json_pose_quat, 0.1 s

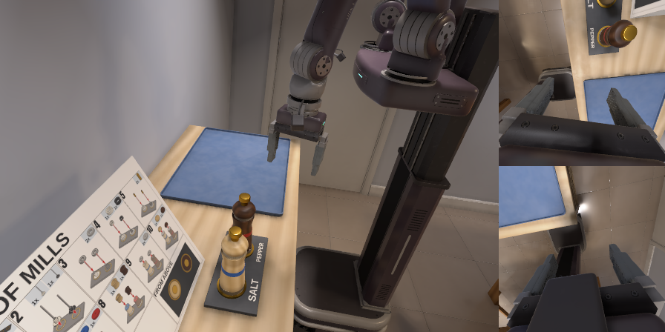R 266 -211 1064, 0 0 -100, 0 -100 0, 94. L 317 410 1074, 1 1 -100, 96 -29 0, 94. Base. Camera 346 1034 1431, 10 -85 -52, -98 -16 8
{"right": {"position": [0.266, -0.211, 1.064], "rotation": [0.002, -1.000, -0.001, 0.001], "gripper": 0.094}, "left": {"position": [0.317, 0.410, 1.074], "rotation": [0.000, -0.802, -0.598, -0.004], "gripper": 0.094}, "base": [0.000, 0.000, 0.000]}

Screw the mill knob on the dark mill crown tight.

{"right": {"rotation": [0.001, -1.000, -0.001, 0.001]}, "left": {"position": [0.313, 0.407, 1.074], "rotation": [0.000, -0.802, -0.598, 0.000]}}
